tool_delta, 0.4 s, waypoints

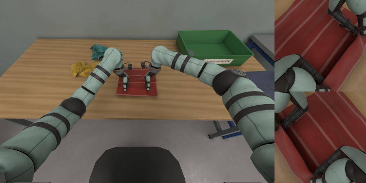R 60 502 350, -5 69 -72, -23 69 68, 0, tips 12 30 106, 15 41 105, 7 40 107. L -65 506 345, 5 69 -72, -23 -69 -69, 0, tips 12 -30 105, 14 -42 105, 2 -40 106. Base. Head 0 48. Camera 534, 0 84 55, 100 0 0

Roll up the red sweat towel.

R498508501511502500500t503524491i501487495m498492496 L499494501489502499500t503479492i502512496m502507496 E500500
